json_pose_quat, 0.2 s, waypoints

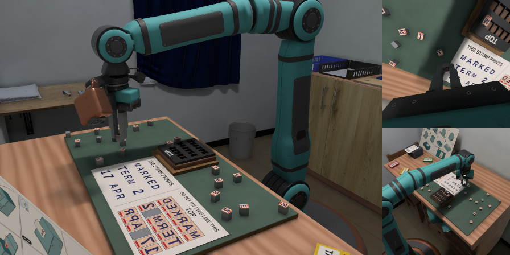R 575 -264 88, 0 -1 -100, -26 97 -1, 15. Camera 1077 360 404, -74 -57 -36, -61 79 0
{"arm": {"position": [0.575, -0.264, 0.088], "rotation": [0.002, -0.132, 0.991, -0.004], "gripper": 0.015}}

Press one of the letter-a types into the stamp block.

{"arm": {"position": [0.516, -0.203, 0.088], "rotation": [0.000, -0.396, 0.918, 0.001], "gripper": 0.000}}
